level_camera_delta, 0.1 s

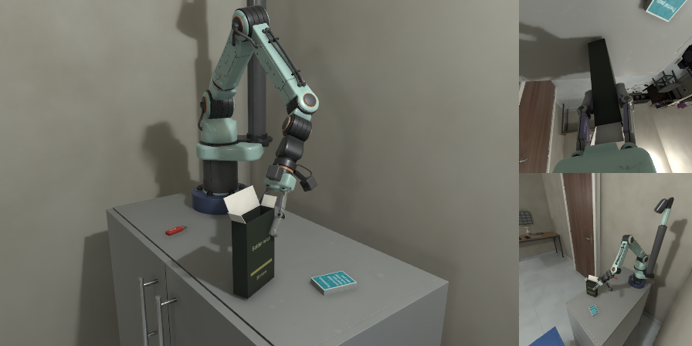R 10 300 720, -32 82 -48, 84 0 -55, 31. Camera 412, 0 27 96, 100 0 0

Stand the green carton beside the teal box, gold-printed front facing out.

R500486500500500500498
